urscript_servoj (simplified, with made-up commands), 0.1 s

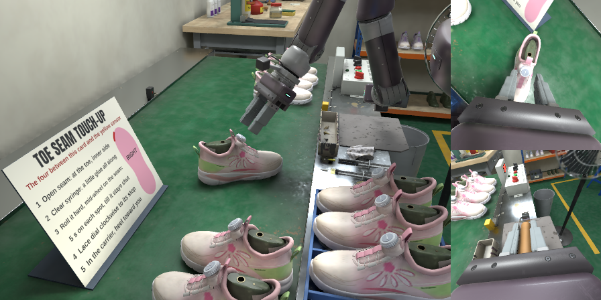R joints -23 49 73 79 93 -63 -157, 251 -326 112, 15 -90 -41, -99 -17 2, 22. L joints -34 48 49 58 -70 39 -35, 511 44 127, 45 41 -79, 74 -67 7, 37. Torso joints 855. Base. Camera 197 871 512, 37 -81 -46, -91 -42 0
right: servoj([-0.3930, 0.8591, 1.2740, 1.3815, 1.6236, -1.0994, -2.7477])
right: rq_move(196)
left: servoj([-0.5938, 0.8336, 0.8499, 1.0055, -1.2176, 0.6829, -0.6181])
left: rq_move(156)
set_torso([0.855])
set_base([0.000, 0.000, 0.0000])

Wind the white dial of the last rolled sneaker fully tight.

right: servoj([-0.3947, 0.8604, 1.2735, 1.3807, 1.6261, -1.1011, -2.7478])
right: rq_move(222)
left: servoj([-0.5825, 0.8322, 0.9312, 0.9103, -1.2199, 0.6812, -0.2765])
